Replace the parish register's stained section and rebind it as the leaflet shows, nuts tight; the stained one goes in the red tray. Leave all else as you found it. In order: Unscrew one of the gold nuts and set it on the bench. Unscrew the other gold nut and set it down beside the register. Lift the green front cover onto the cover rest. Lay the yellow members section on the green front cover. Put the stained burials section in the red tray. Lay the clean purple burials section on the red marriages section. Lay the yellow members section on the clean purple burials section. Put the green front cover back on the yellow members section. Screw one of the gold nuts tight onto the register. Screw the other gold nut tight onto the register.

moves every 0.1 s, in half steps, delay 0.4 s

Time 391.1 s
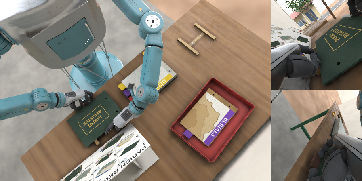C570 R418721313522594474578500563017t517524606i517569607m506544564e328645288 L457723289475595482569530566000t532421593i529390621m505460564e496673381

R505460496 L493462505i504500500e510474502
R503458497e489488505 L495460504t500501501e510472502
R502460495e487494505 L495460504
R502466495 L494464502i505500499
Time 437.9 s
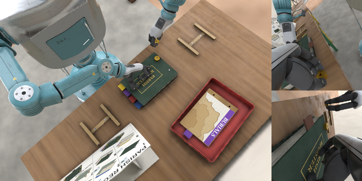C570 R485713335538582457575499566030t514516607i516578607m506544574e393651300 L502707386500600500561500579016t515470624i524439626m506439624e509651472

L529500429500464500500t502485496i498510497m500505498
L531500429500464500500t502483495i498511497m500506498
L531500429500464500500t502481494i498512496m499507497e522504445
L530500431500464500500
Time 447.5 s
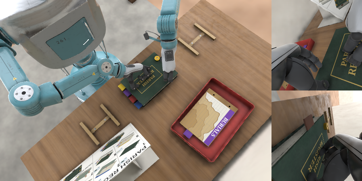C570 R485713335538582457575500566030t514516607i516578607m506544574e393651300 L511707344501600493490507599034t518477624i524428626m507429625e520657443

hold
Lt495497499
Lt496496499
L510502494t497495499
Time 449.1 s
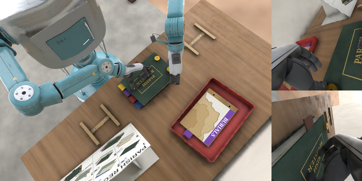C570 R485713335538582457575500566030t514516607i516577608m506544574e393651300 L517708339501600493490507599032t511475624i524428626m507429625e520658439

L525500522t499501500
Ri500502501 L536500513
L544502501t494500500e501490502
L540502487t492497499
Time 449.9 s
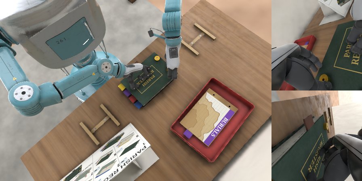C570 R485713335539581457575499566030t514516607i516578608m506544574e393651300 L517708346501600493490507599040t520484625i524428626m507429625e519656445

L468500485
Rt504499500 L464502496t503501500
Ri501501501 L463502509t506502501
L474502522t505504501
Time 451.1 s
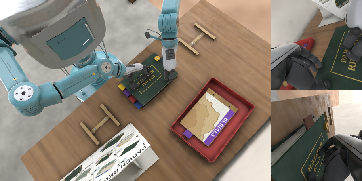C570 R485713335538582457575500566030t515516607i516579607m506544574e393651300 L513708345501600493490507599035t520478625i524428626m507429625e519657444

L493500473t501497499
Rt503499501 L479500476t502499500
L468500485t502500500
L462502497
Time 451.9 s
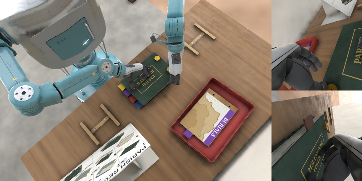C570 R485713335538582457575500566030t515516607i516578608m506544574e393650300 L517708339501600493490507599032t511475624i524428626m507429625e520658439

Rt502499501 L525502522t499502500e497488525
L536502513t497502500
L545502503t495502500
Ri500499500 L543502488t492499500
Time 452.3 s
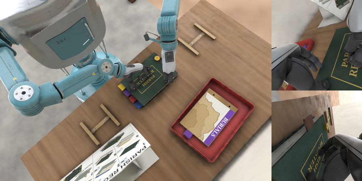C570 R485713335538582457575500566030t515516607i516578608m506544574e393651300 L512708343501600493490507599034t517477624i524428626m507429625e520658442

L531502476t492494499
L509502470t495493499
L493500473t499496500
L479500476t502499500
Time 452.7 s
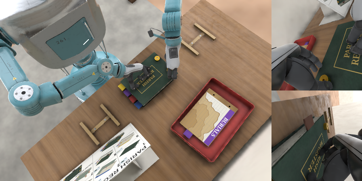C570 R485713335538582457575500566030t515516607i516578608m506544574e393651300 L517708346501600493490507599041t521484625i524428626m507429625e519656445

L470500485
L462502497
L463502509t506502501
Rt501499501 L474502522t505504501
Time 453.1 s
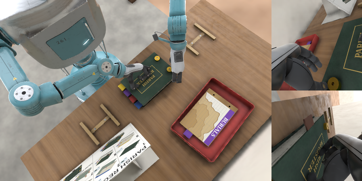C570 R485713335538582457575500566030t515516607i516578607m506544574e393651300 L520708341501600493490507599034t513478624i524428626m507429625e520657440

L492504527t503504501
L510504528
L525502524t499501500
L527502519
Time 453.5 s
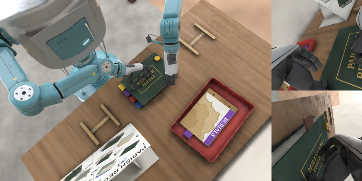C570 R485713335538582457575500566030t515516607i516578607m506544574e393651300 L513708340501600493490507599031t514475624i524428626m507429625e520657439

L522502510t494501500
Lt492500500
Lt493498499
Lt494497499
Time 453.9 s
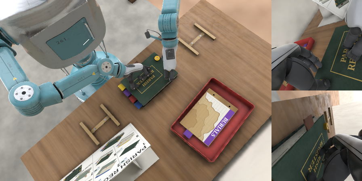C570 R485713335538582457575500566030t515516607i516578607m506544574e393651300 L513708345501600493490507599034t520477625i524428626m507429625e519657445

Ri501499501 Lt495496499
Lt496495499
L511500495t498495499
L526500489t499494499
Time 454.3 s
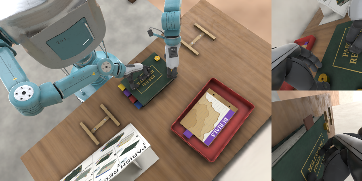C570 R485713335538582456575500566030t515516607i516578607m506544574e393651300 L515708347501600493490507599038t516481625i524428626m507429625e519656446

L532500478
L526500469t500494499
L509502466t502499500
L493502462t503502501e504498464
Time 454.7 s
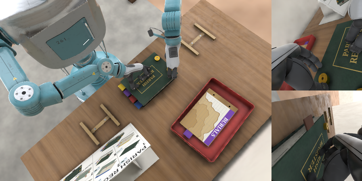C570 R485713335538582457575500566030t515516607i516578608m506544574e393651300 L516708347501600493490507599037t513480624i524428626m507429625e519656446

L478500468
L468500481
Ri501499500 L463502500
Rt501499500 L467502518
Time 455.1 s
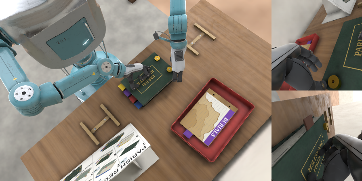C570 R485713335538582457575500566030t515516607i516578608m506544574e393651300 L521708342501600493490507599032t512475623i524428626m507429625e520657441

L480502530
L494500533
L511500532
L525502529t498503500
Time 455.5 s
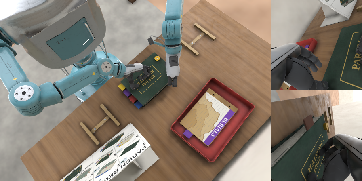C570 R485713335538582457575500566030t515516607i516578608m506544574e393651300 L514708338501600493490507599034t515477624i524428626m507429625e520657437

L529504523503500501500t496505500
Rt501500501 L522506517506500500500t493505500
Rt502500501 L511508511509500501500t492502500
L503506507510500502500t495500500
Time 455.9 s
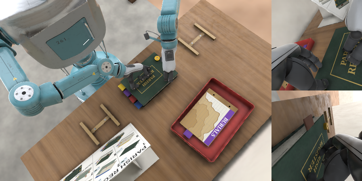C570 R485713335538582457575500566030t515516607i516578607m506544574e393651300 L512708344501600493490507599031t518474624i524428626m507429625e520657443

L500504504507500501500t500499500
Lt502498500
Rt502499501
L502500499
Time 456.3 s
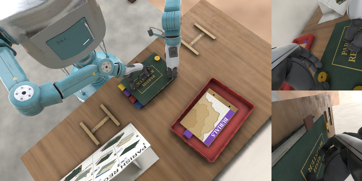C570 R485713335538582457575500566030t514516607i516578607m506544574e393651300 L516709348500600496490504599036t514479624i524428626m507429625e519656446

hold
L502502499t500495500i500507500m500505500
L500504500502500499500t500489500i500512500m500511500
Ri500498501 Lt500488500i500513500m500512500
Lt500490500i500507499m500505500
Lt500502499i499502499m500502500
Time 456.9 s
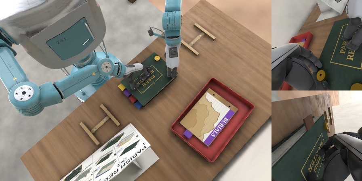C570 R485713335538582457575500566030t515516607i516578607m506544574e393651300 L515709349500600499490501599035t515478624i524428626m507429625e519656445

Lt502487496i498508497m499505498
Lt503476491i497514495m499511495
Ri501499501 Lt504466486i497518493m499514493
Li497518493
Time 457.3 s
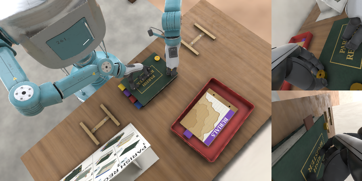C570 R485713335538582457575500566030t515516607i516578607m506544574e393651300 L515709349500600500489500599018t515471625i525438626m507438626e519656445

hold
hold
Lm499514493
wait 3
L503502497500512500500
L503502497501536502500
L503502497501560502500
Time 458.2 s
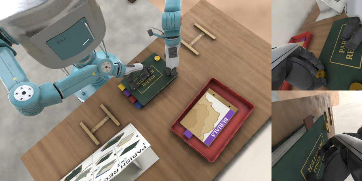C570 R485713335538582457575500566030t515516607i516578608m506544574e393651300 L515709349500600500490500599014t514469624i525440625m505440625e519656445

L501502497500576500500
L501502497500586500500
L501502497500594500500e505508439
L501502497500600500500
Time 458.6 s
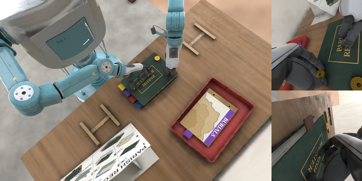C570 R485713335538582457575500566030t515516607i516578608m506544574e393651300 L515709349500600500507500600014t515469624i525440625m505441625e519656445

L501502497500602500500
L501502497500596500500
L502502499500582500500t501469487i496518493m501512494
L502502499500562500500
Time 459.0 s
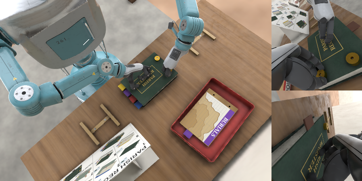C570 R485713335538582457575500566030t515516607i516578608m506544574e393651300 L515709349500600500564500576014t516469624i525439625m505441625e520658437

L502502499502534499500
Lt499470487
hold
hold
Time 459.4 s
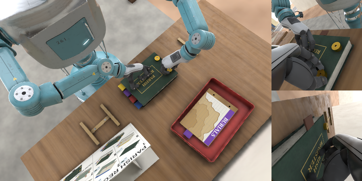C570 R485713335538582457575500566030t515516607i516578608m506544574e393651300 L515709349500600499597501523014t517468624i525439626m505441625e519660419

Rt501499501 Lt499479493i497513496m500508496
Ri501500500 Lt500495499i499503499m500502499
Lt500501500i500499500m500499500
Lt500501500i500498500m500499500
Lt500502500i500498500m500498500
Lt500502500i500498500m500498500
L500502500t499506500i499493500m500493500
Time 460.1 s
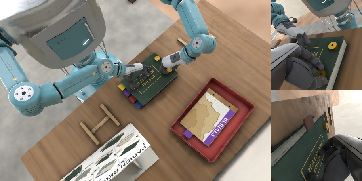C570 R485713335538582457575500566030t515516607i516578608m506544574e393651300 L515709349500600500599500514015t517469624i526438626m506440625e518660414

Lt498511500i499487499m500486500
Li498485499m501485500
Li498489499m501492500
Lt499502500i499498500m500499500
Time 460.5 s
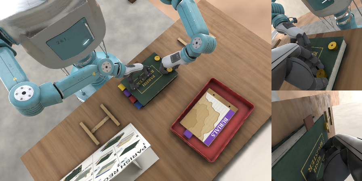C570 R485713335538582457575500566030t514516607i516578607m506544574e393651300 L515709349500600500599500514021t518472624i526436626m506437625e518660414

Li500503501
Ri500499501
Lm500501500
L502498499i500502500
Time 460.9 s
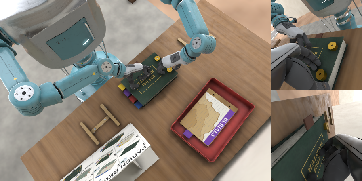C570 R485713335538582456575500566030t514516607i516578607m506544574e393651300 L515709349500600500599500514045t516482624i523421625m507423625e518660415

L502486499e502486499
L502474499
L502472499
L502478499
L500488500
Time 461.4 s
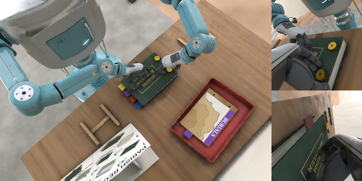C570 R485713335538582457575500566030t514516607i516578607m506544574e393651300 L515709349500600500599500514043t515482625i524424626m506425625e518660414

hold
hold
R498492496i500500501 L502480499t500501500i500499500m500499500
R491470495 L502458504t500506500i500493500m500493500
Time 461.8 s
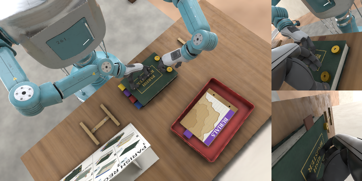C570 R485713335538582457575500566030t514516607i516578607m506544574e393651300 L516704349500600500599500514042t515482625i524425626m506425625e518657415

R474444489 L500442520t500509500i500491500m500491500
R448432485t500500499i500500499 L497442540
R428434478e431444466 L500448556
R418440476t500500499e421448466 L500456567
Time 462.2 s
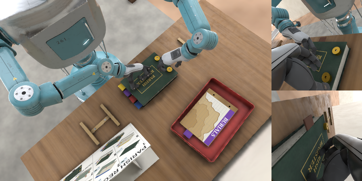C570 R485713335537582457575500566030t515516608i516578608m506544574e393650300 L516702349500600500599500514042t515482625i524425626m506425625e518656415

R416444475i500501500e417450472 L501458569
R418448476 L499462565
R435460480 L499472550
R455474486 L499480533
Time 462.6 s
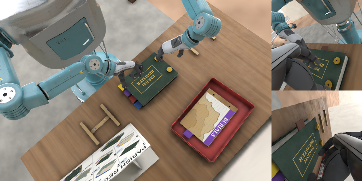C570 R475700332538582457575500566030t515515607i516578608m506544574e384640295 L515690356500600500599500514059t515490625i524416626m506416625e520652422

R477486492 L501490517
hold
hold
hold
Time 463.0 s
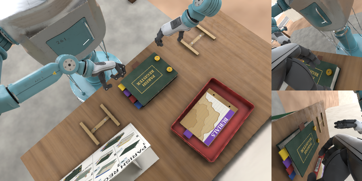C570 R459689327538582456575500566031t516515607i516579608m506544574e367632290 L515682370501600500599500514060t515491625i524416626m506416625e521650434

hold
hold
hold
L498502501
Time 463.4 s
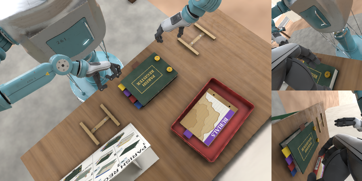C570 R456687326538582457575500566031t516515607i516579608m506544574e363630289 L515680372500600500599500514060t515491625i524416626m506416625e521649436

hold
L500500500
hold
hold
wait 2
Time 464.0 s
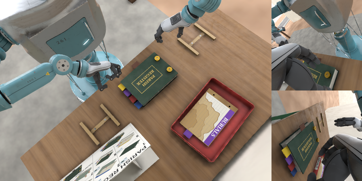C570 R456687326538582457575500566031t516515607i516579608m506544574e364630289 L515681372500600500599500514060t515491625i524416626m506416625e521649436

hold
hold
hold
hold
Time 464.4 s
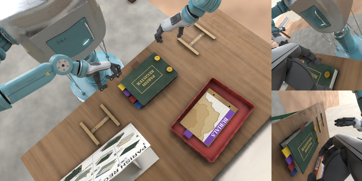C570 R456687326538582457575500566031t516515607i516579608m506544574e364630289 L515681372500600500599500514060t515491625i524416626m506416625e521649436

hold
hold
hold
hold
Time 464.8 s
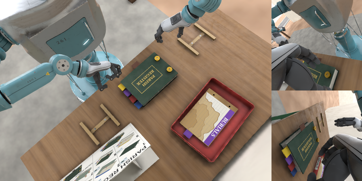C570 R456687326538582457575500566031t516515607i516579608m506544574e364630289 L515681372500600500599500514060t515491625i524416626m506416625e521649436

done
